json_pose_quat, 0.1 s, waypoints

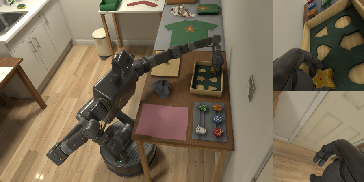R 388 -389 190, 0 0 -100, 100 8 0, 25, tips 15 26 125, 24 67 126, 6 67 125, -10 40 66, -21 39 59. L 526 601 39, 0 0 -100, -58 82 0, 38, tips 15 -19 124, 24 -73 125, 6 -72 125, -10 -43 56, -22 -42 51. Base. Camera 889 -725 1232, -47 52 -72, 82 55 -14
{"right": {"position": [0.388, -0.389, 0.190], "rotation": [0.000, 0.678, 0.735, -0.002], "gripper": 0.025, "thumb": [0.015, 0.026, 0.125], "index": [0.024, 0.067, 0.126], "middle": [0.006, 0.067, 0.125], "ring": [-0.010, 0.040, 0.066], "little": [-0.021, 0.039, 0.059]}, "left": {"position": [0.526, 0.601, 0.039], "rotation": [0.002, 0.304, -0.953, -0.001], "gripper": 0.038, "thumb": [0.015, -0.019, 0.124], "index": [0.024, -0.073, 0.125], "middle": [0.006, -0.072, 0.125], "ring": [-0.010, -0.043, 0.056], "little": [-0.022, -0.042, 0.051]}, "base": [0.000, 0.000, 0.000]}

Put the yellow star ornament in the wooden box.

{"right": {"position": [0.388, -0.389, 0.189], "rotation": [0.000, 0.678, 0.735, -0.001], "gripper": 0.026, "thumb": [0.015, 0.027, 0.124], "index": [0.024, 0.067, 0.125], "ring": [-0.010, 0.040, 0.065], "little": [-0.021, 0.039, 0.060]}, "left": {"position": [0.527, 0.601, 0.032], "rotation": [0.001, 0.304, -0.953, -0.002], "gripper": 0.024, "thumb": [0.016, -0.033, 0.121], "index": [0.023, -0.065, 0.124], "middle": [0.006, -0.066, 0.123], "little": [-0.021, -0.041, 0.052]}}
